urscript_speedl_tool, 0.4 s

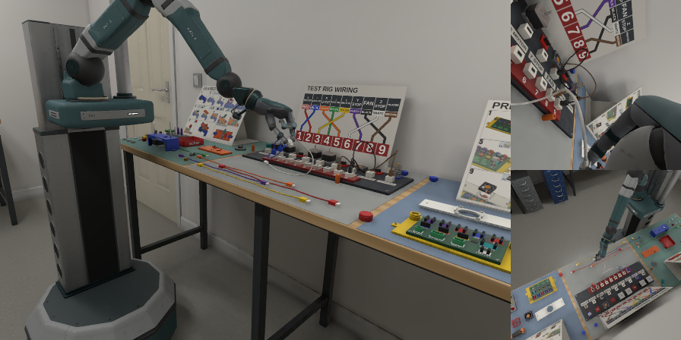R 101 158 900, 36 80 -48, 92 -25 29, 1, tips 15 35 124, 16 58 126, 6 45 65. Base. Camera 297, 1 27 96, 100 -3 0

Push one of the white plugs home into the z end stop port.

speedl(in_tool([0.003, 0.001, -0.001, 0.00, 0.00, 0.00]), a=5)
rq_move(255)
set_thumb([0.000, 0.000, 0.000])
set_index([0.000, 0.000, 0.000])
set_middle([0.000, 0.000, 0.000])
set_base([0.105, 0.004, 0.231])
